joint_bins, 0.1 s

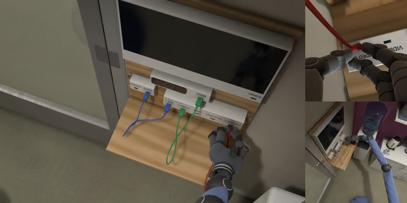R joints 94 4 -58 44 -60 7 -8, 1106 242 182, 35 80 -49, -80 52 28, 0, tips 0 -16 175, 15 18 178, -15 -4 173. Torso joints 382. Base. Camera 804 -199 1398, 4 43 -90, 100 -8 1

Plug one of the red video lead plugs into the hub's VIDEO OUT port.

126 129 130 130 129 127 131 0 128 128 128 128 128 128 128 128 128 128 128 128 128
